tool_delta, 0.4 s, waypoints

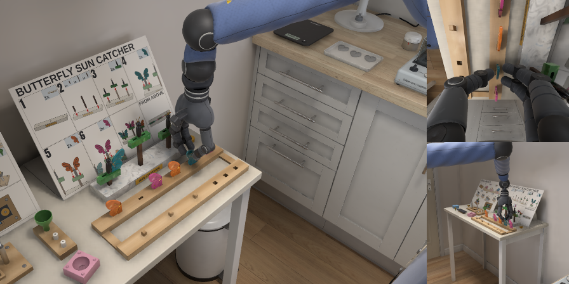R -14 775 917, -3 100 3, -74 -4 68, 14, tips 0 -19 176, 15 18 178, -15 18 178. Base. Camera 844, 4 63 78, 100 -6 0

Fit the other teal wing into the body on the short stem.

R499500510500500500487t500506500i500493500m500492500 B499500500
